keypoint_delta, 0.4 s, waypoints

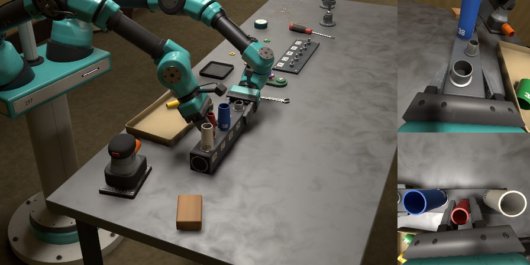R 13 779 1239, 48 86 -14, -28 0 -96, 25. L 95 831 1384, -41 30 -86, -91 0 42, 60. Camera 872, -1 54 84, 100 2 0

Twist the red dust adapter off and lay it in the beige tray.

R512495522480498431481498486 L498505500511505496494505505
